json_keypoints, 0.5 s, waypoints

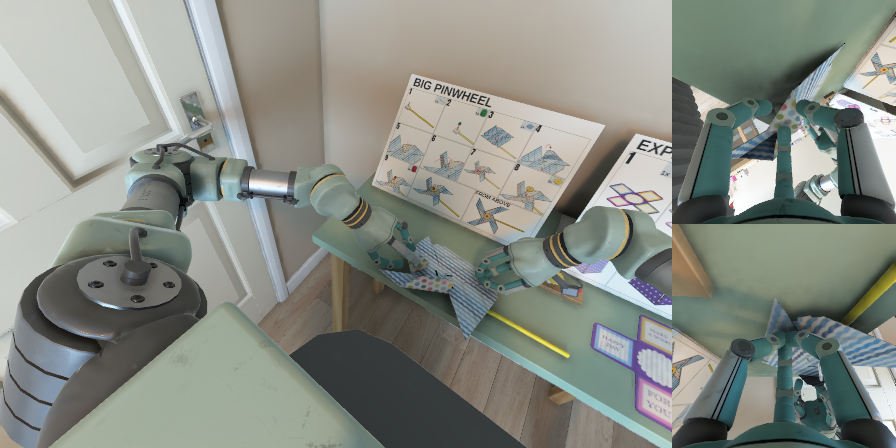R 555 27 22, -7 47 -88, -92 31 24, 0, tips 0 -5 146, 5 5 145, -6 5 147. L 471 175 46, 34 -64 -69, 93 30 18, 33, tips 0 24 147, 21 -12 146, -21 -12 147. Base. Camera 85 52 579, 51 43 -75, 64 -77 0
{"right": {"points": [563.5, -29.0, 127.8, 563.8, 23.7, 19.5, 545.4, 29.9, 24.3], "thumb": [0.0, -4.6, 146.3], "index": [5.4, 4.8, 145.5], "middle": [-5.6, 4.7, 147.4]}, "left": {"points": [429.8, 251.3, 129.2, 495.6, 183.0, 51.2, 446.5, 166.9, 41.4], "thumb": [0.0, 24.1, 146.8], "index": [21.2, -12.2, 146.1], "middle": [-21.2, -11.8, 146.9]}, "base": [0.0, 0.0, 0.000]}

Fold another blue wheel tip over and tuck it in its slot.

{"right": {"points": [562.7, -28.4, 125.4, 565.5, 23.3, 16.3, 541.0, 31.4, 22.8], "thumb": [0.0, 7.9, 138.2], "index": [-9.2, -5.0, 135.4], "middle": [13.3, -7.6, 134.1]}, "left": {"points": [444.3, 234.1, 132.1, 511.2, 166.7, 53.9, 461.4, 150.3, 43.8], "thumb": [0.0, 23.8, 146.0], "index": [21.2, -12.3, 146.1], "middle": [-21.8, -11.8, 145.9]}, "base": [-0.1, 0.2, 0.001]}
